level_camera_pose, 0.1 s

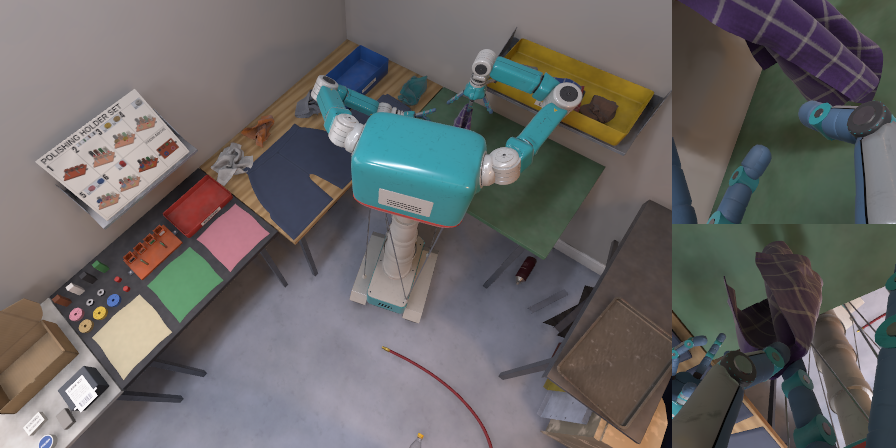R 448 1157 1091, 0 100 0, -36 0 -93, 0, tips 0 -4 124, 83 0 119, 0 5 128, -85 0 118. L 314 1321 1150, 95 23 -21, -21 -4 -98, 30, tips 0 22 123, 95 0 109, 0 -21 123, -95 0 110. Base. Camera 2350, -7 89 45, 100 8 0
R612789523500600500464500407000t500500500i500500500m500500500r500500500 L579830538595523479479496402030t500500500i500500500m500500500r500500500 B500500500

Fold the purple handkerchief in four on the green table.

R612789523500600500475500403000t500520487i502500498m500468479 Li501500499r499500499
